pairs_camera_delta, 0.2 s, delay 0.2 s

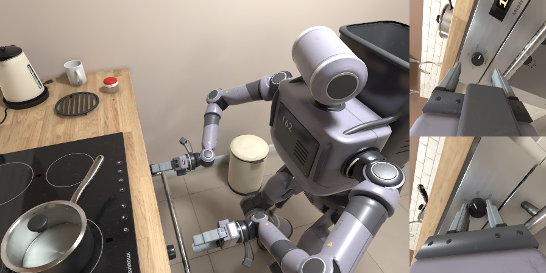R -190 124 1061, -96 19 -20, -17 16 97, 40. L -23 322 831, -96 20 -21, -6 58 81, 75. Camera 1593, 0 -76 -65

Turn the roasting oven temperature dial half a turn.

R: position x=+1 y=+1 z=-2 rotation rx=-40.0 ry=+7.4 rz=-8.6 grip=-40 | L: position x=+0 y=+0 z=+0
